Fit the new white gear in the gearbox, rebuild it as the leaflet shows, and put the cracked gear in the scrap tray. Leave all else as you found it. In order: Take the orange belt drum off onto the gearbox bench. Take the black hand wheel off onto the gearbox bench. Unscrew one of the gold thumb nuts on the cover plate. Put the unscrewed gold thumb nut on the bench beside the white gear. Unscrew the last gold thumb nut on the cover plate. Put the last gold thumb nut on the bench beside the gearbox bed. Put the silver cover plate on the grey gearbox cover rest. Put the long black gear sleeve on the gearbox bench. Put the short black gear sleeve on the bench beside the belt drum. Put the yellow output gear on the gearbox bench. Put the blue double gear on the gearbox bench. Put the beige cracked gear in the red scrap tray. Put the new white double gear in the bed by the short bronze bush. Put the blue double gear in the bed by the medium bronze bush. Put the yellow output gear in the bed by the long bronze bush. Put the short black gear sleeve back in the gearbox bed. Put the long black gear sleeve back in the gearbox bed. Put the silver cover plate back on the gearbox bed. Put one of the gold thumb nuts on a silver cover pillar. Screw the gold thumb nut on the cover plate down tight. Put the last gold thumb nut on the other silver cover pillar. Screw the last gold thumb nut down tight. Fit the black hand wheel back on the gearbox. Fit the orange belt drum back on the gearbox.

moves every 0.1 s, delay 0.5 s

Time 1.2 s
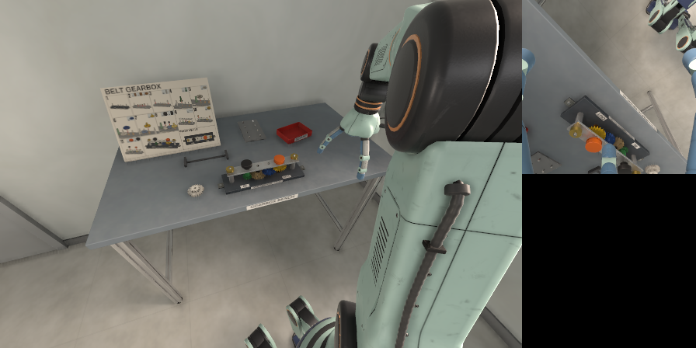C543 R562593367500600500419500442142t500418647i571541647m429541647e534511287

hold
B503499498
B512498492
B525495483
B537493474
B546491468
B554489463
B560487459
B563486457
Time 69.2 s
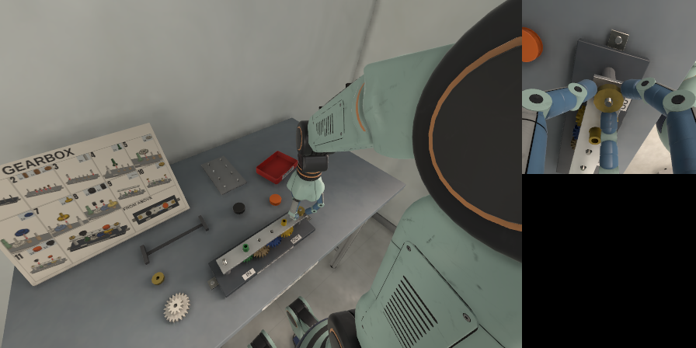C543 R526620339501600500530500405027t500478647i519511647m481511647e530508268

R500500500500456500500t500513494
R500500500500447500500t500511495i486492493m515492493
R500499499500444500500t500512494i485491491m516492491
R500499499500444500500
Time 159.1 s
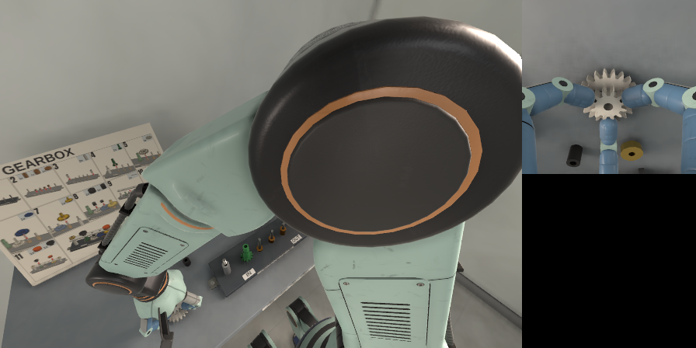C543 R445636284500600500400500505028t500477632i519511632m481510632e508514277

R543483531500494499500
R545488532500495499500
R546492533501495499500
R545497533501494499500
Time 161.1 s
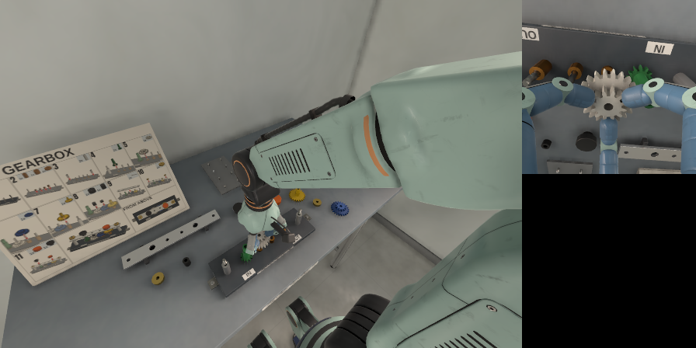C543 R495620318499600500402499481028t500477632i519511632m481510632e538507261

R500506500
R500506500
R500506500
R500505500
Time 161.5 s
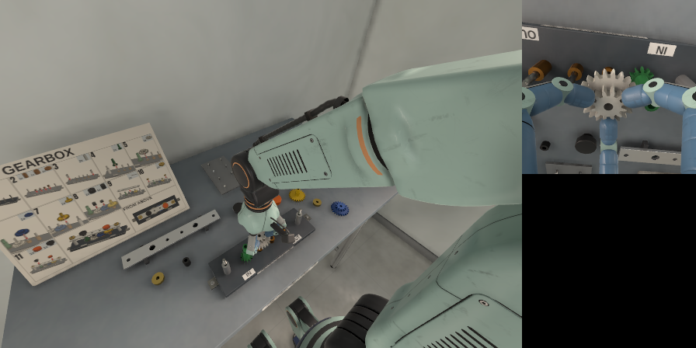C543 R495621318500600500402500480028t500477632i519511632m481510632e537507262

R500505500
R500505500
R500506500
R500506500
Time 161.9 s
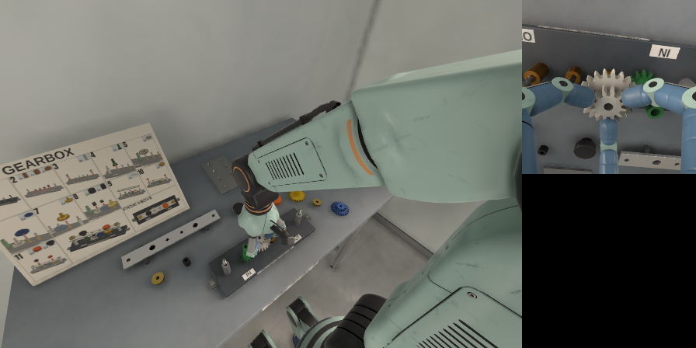C543 R495624318500600500402500480028t500477632i519511632m481510632e536507263

R500506500
R500505500
R500505500
R500505500
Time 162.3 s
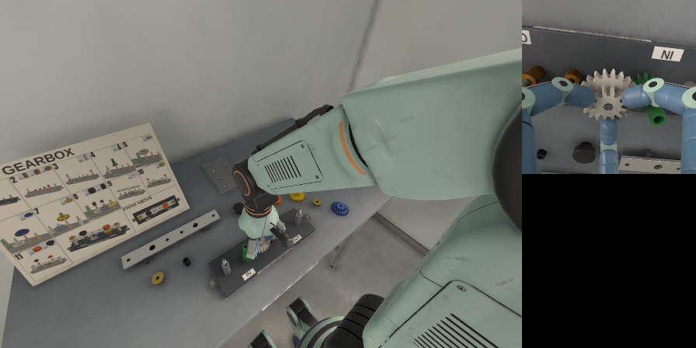C543 R495626318500600500402500480028t500477632i519511632m481510632e535507265

R500506500
R500506500
R500505500
R500505500
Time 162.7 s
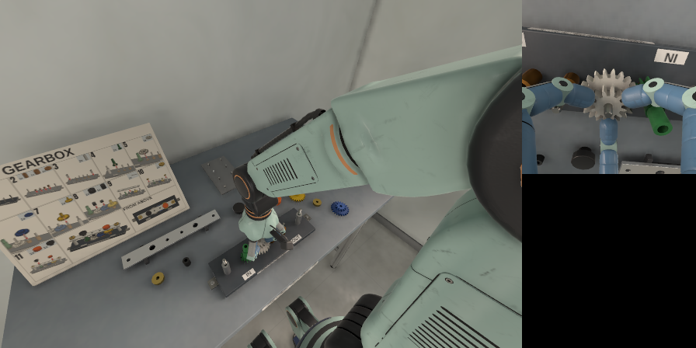C543 R495628318500600500402500480028t500477632i519511632m481510632e534507266

R500506500
R500506500
R500504500
hold
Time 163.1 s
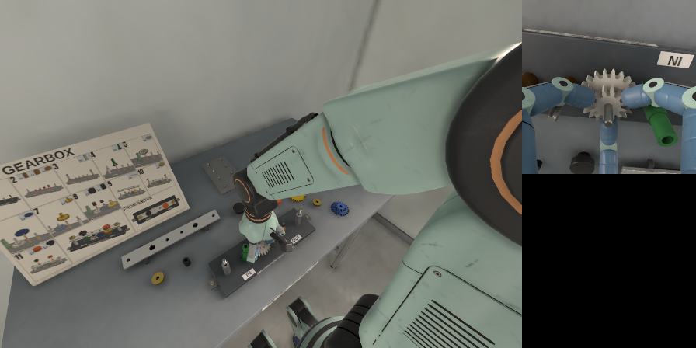C543 R495631318500600500402500480028t500477632i519511632m481510632e532507268

hold
Rt500502499i498499499m502499499
Rt500500501i499500500m501500500
Rt500498500i502501500m498501500
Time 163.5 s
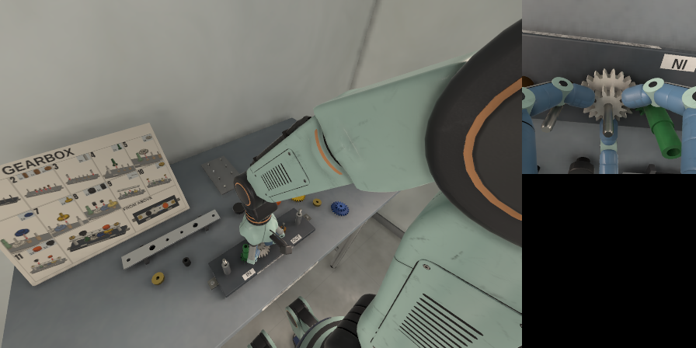C543 R495633318500600500402500480028t500477632i519511632m481510632e531508270

Rt500495500i504502500m496502500
Rt500494500i506503500m494504500
Rt500496500
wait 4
R500495500
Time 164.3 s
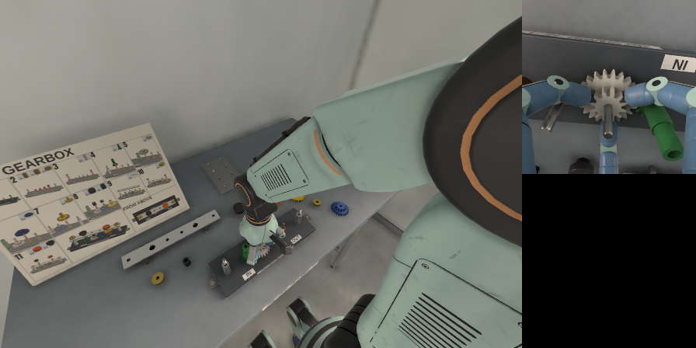C543 R495633318500600500402500480036t500472632i523512632m478512632e531508270

R500487500
R500478500
R500471500
R504471502
R512476506
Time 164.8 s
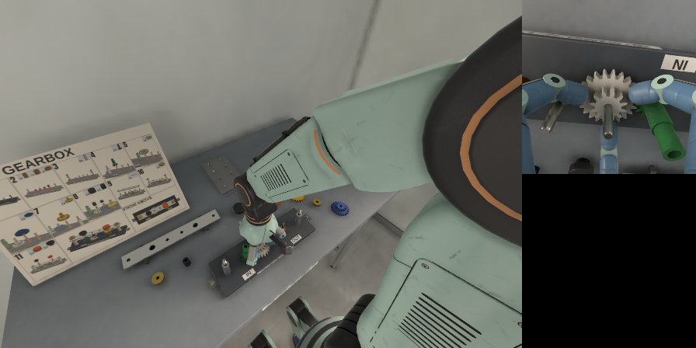C543 R495633318500600500402500480042t500470632i525514632m475514632e531508270

R523483513
R535489519500499500500
R543494523t500500501i500501501
R548498526500499499500
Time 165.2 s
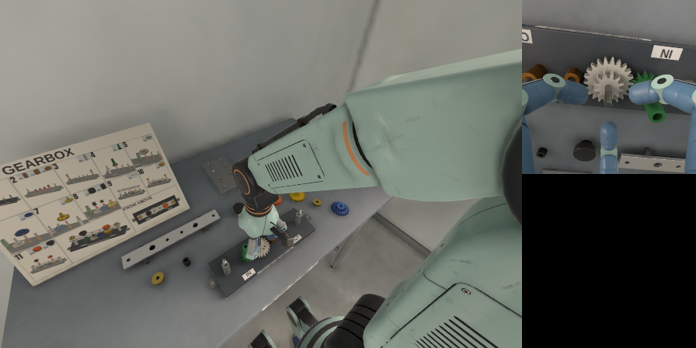C543 R495623318500600500402500480042t500470632i525514632m475514632e535507264

R548501527
R548504526501499499500
R549506526
R549508526501499498500
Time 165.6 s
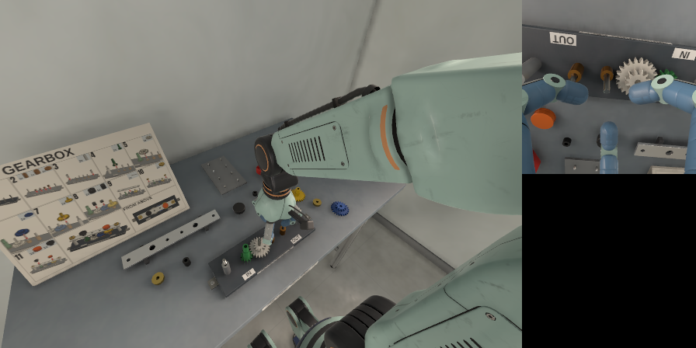C543 R507616324499600500402499479042t500470632i525514632m475515632e537507257

R548510526500499498500
R548512526
R546516525
R544519523501499499500
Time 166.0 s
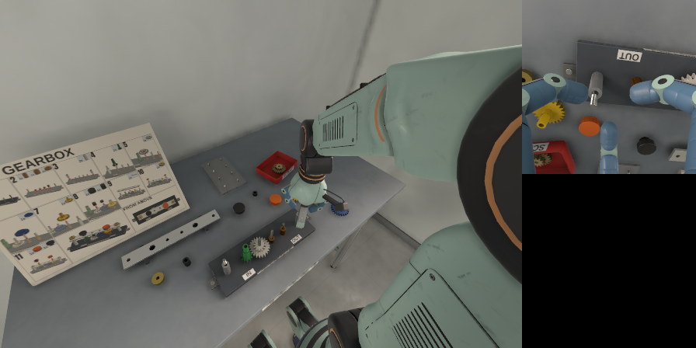C543 R528617334499600500402499478042t500470633i526515633m475515632e530507260

R540522521
R531524516501499498500
R520523511
R510519505
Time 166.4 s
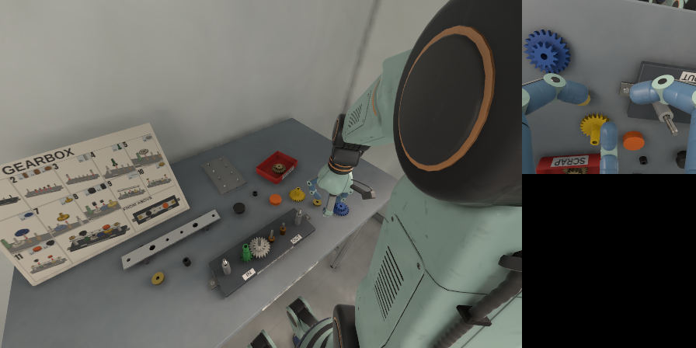C543 R548621345499600499403499477042t500470633i526515633m475515632e529509274

R503512502
R501505500500500500500
hold
R500500500
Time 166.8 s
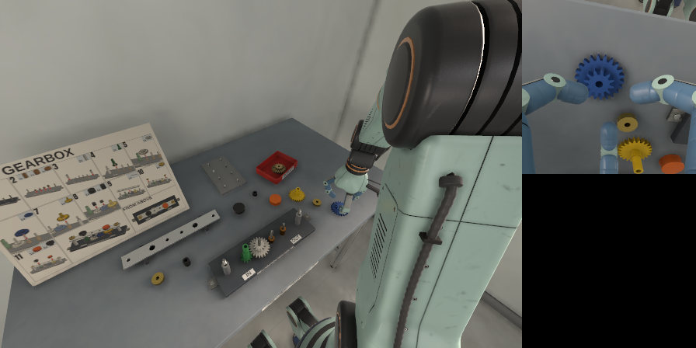C543 R563630352500600500403500476042t500470633i526515633m475515632e535512290

hold
R500502500
R500506500
R500509500
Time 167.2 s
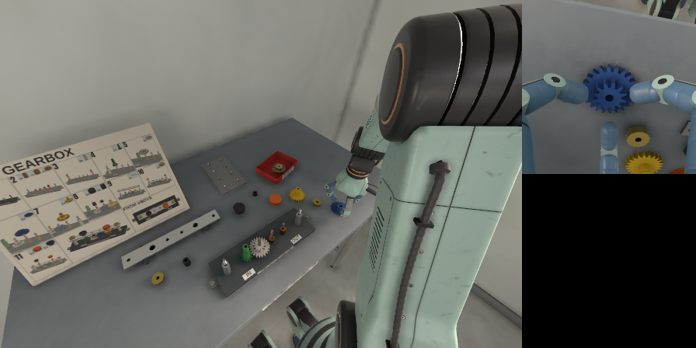C543 R565635353500600500403500476042t500470633i526515633m475515632e537514295

R500508500
R500506500
hold
hold
Rt500506500i495497500m504498501
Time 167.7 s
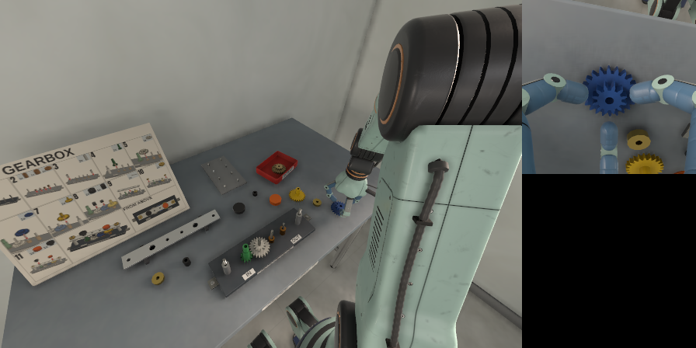C543 R565636353500600500403500476042t500470633i526515633m475515632e537514296

hold
Ri495497500m504497500
Rt500503500i495497500m505497500
Rt500503500i495497500m505497500
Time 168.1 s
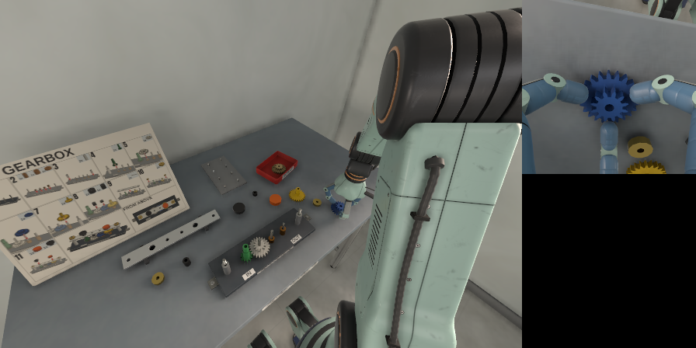C543 R565638353500600500403500476042t500470633i526515633m475515632e538515297

Rt500503500i498499500m505497500
Rt500500499i497499498m502499498
Rt500501498i494497496m505497496
Rt500504496i492495494m507496494
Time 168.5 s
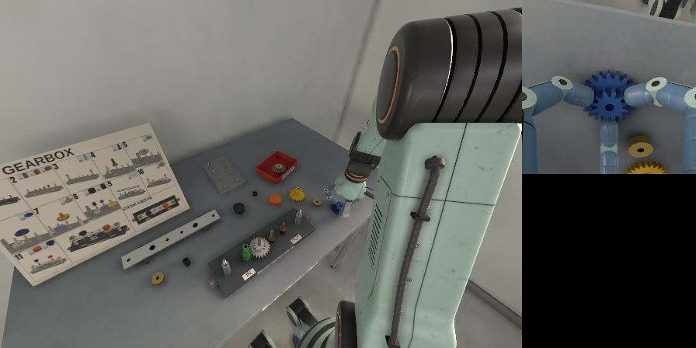C543 R565638353500600500403500476031t500476633i520512633m479512633e538515297

hold
Ri492496496m507497496
hold
R500501500t500504498
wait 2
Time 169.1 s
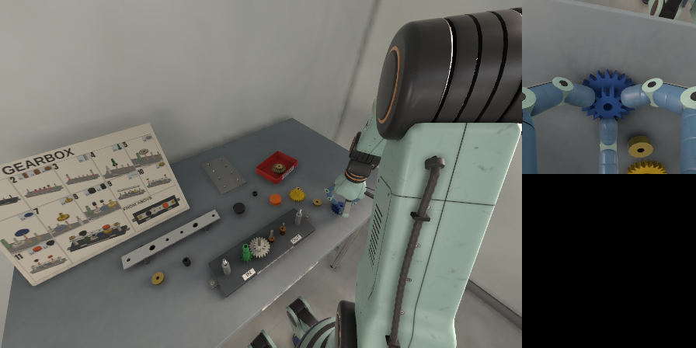C543 R565638353500600500403500476028t500477632i519510633m481510632e538515297

R500497500
R499492499
R496481498
R491471496
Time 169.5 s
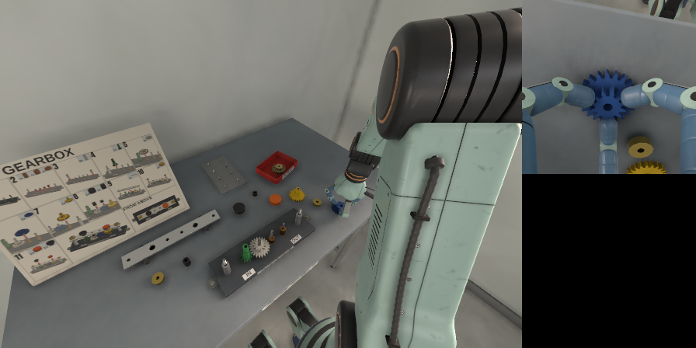C543 R565638353500600500403500476028t500477632i519510633m481510632e538515297

R480465490500501500500
R468465484500502500500
R459471479500502500500
R455479477499502500500
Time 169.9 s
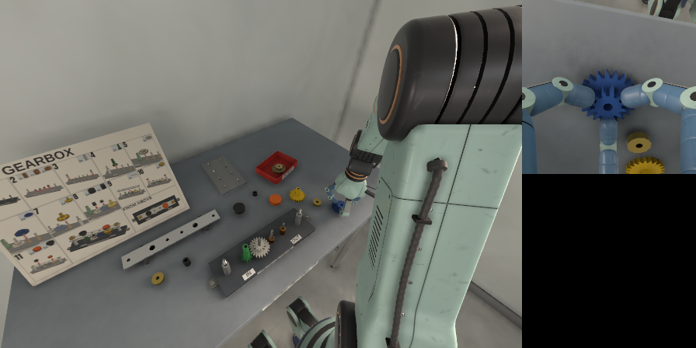C543 R565636353500600500403500476028t500477632i519510633m481510632e537515296

R453486476499503501500
R450490475
R449493474499502501500
R450497474499502501500
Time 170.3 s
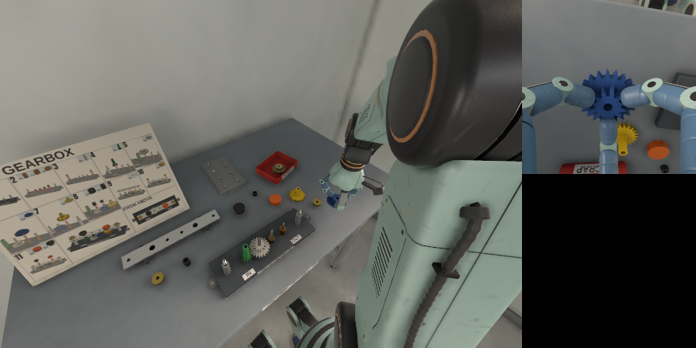C543 R554621348501600501403501477028t500477632i519510633m481510632e532510282

R449501474499503501500
R451504475
R457506478499502501500
R465508483499502502500
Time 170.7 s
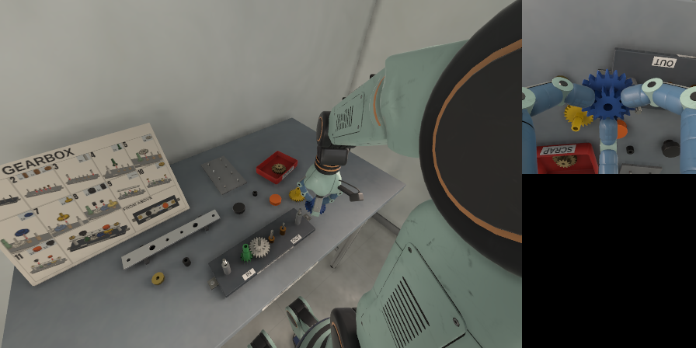C543 R534615338501600500402501481028t500477632i519510633m481510632e529507266

R477510488
R487511493500501501500i493495495
R494507497500501501500
hold
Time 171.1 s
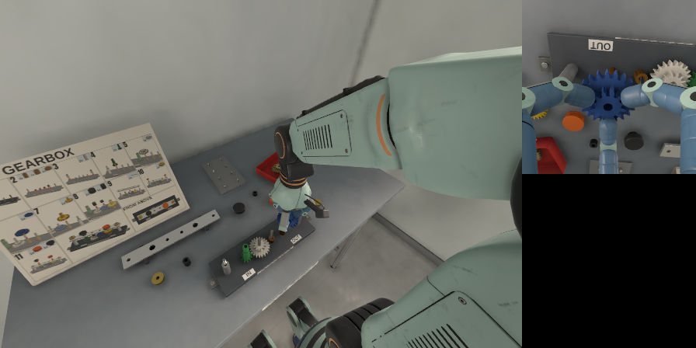C543 R513616328502600500401502484028t500477632i519510633m481510632e534507258

hold
hold
R500501500
hold
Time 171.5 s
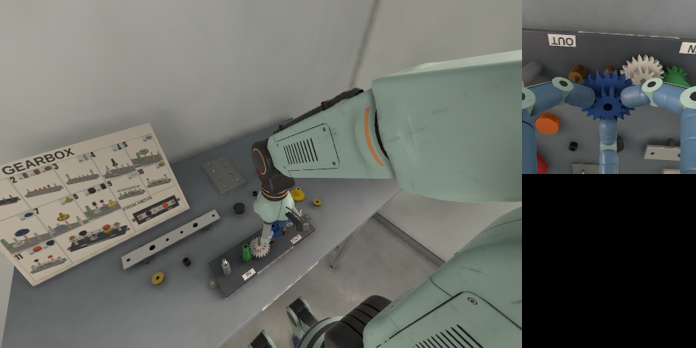C543 R504620324501600500401501486028t500477632i519510633m481510632e536507260

R500503500
R500505500
R500506500
R500506500
R500505500
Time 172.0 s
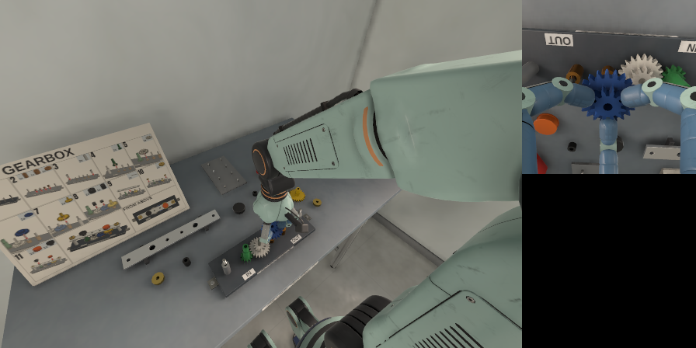C543 R504620324500600500401500487028t500477632i519510633m481510632e535507260

R500505500
R500505500
R500505500
R500506500
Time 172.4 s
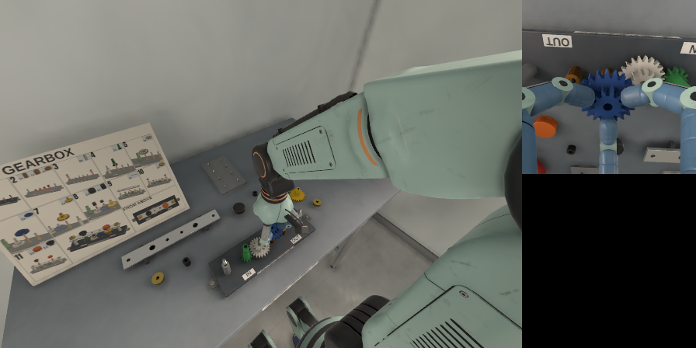C543 R504622324500600500401500486028t500477632i519510633m481510632e535507262

R500506500
R500505500
R500505500
R500506500
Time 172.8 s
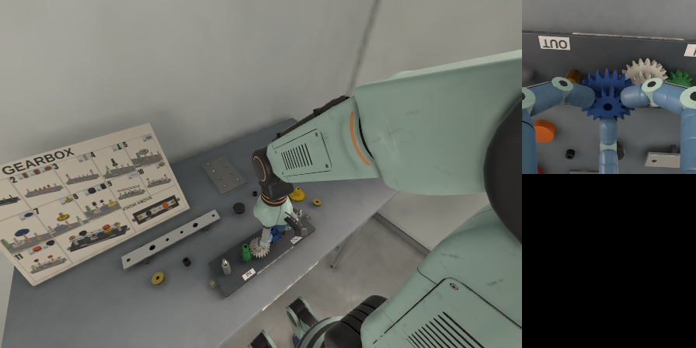C543 R504624324500600500401500486028t500477632i519510633m481510632e534507263

R500506500
R500505500
R500505500
R500505500
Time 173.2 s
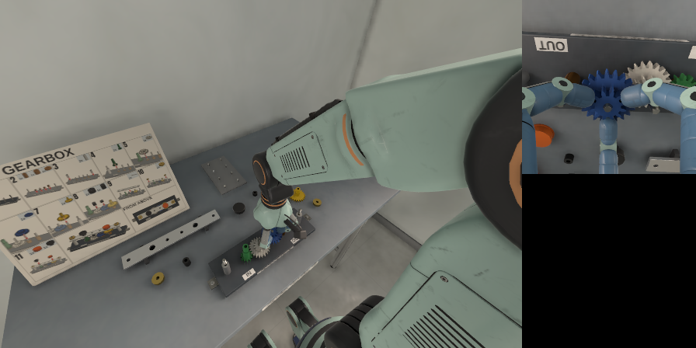C543 R504627324500600500401500486028t500477632i519510633m481510632e533507265

R500505500m506496497
R500503500
hold
hold
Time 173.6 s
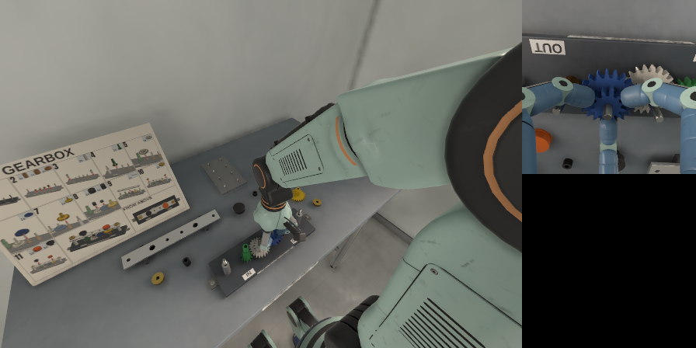C543 R504629324500600500401500486028t500477632i519510633m481510632e532507267

Rt500502499i496497497m503498498
Rt500501500i499500500m501500500
Rt500498500i502501500m498501500
Rt500495500i504502500m496502500
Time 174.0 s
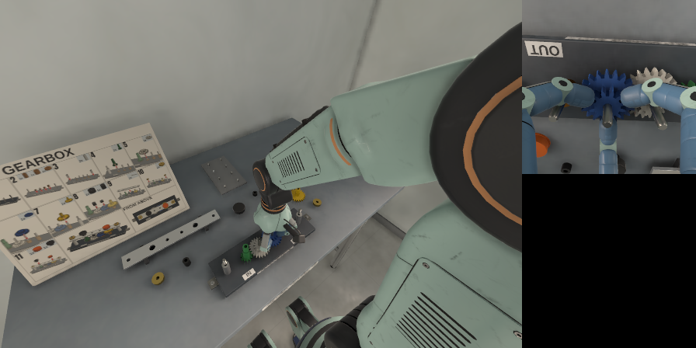C543 R504631324500600500401500486028t500476632i519510633m481510632e531507268

Rt500493500i507504500m494504500
Rt500496500m495504500
Rt500499500i503503500
Rm499501500
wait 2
R500496500
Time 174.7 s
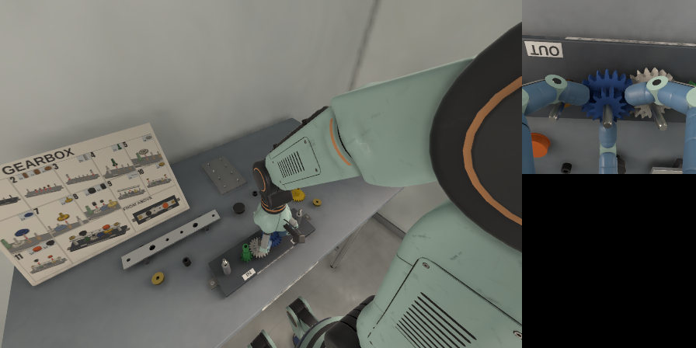C543 R504631324500600500401500486039t500471632i524513633m476513632e531507268

R500489500
R500482500
R500477500
R502479503499501500500t500506500i496497500m504498500
R506484510499502500500
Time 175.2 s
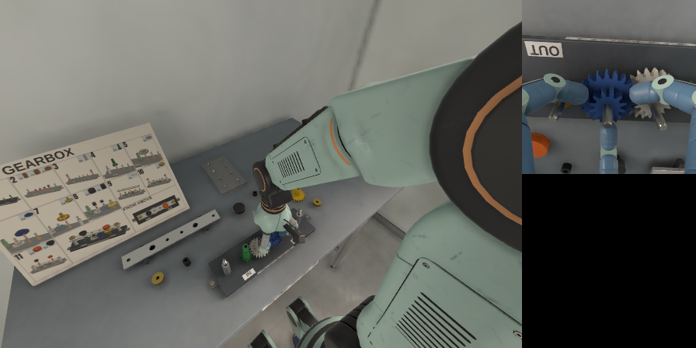C543 R504631324500600500401500486042t500471632i525515633m475514633e531507268

R511490520500503500500i496497500m504498500
R517495531500503500500t500500499i498499499m502499499
R521500538500503500500t500502499i496498498m504498498
R523503542500503499500t500499500i499500499m501499499
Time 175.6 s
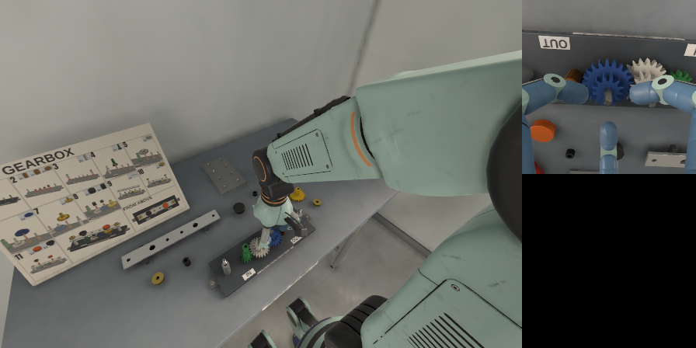C543 R504623324500600500401500487042t500471632i525515633m475514633e534507263

R524505543500504499500t500501500i496498499m504498499
R525507544501504499500t500500501i500500501m500500501
R524509543501503499500t500502499i497498499m503499499
R523511541501503500500t500500501i502501501m499501501
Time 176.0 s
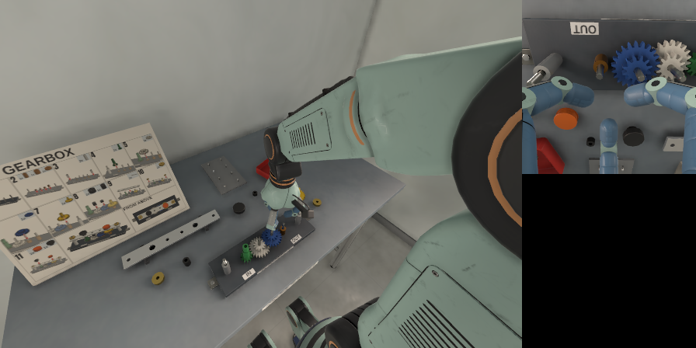C543 R510619334499600499400499491032t500476632i521512632m479512632e532507264

R521513537501503500500
R517514530501503499500
R511513521501502499500
R506511512501502499500
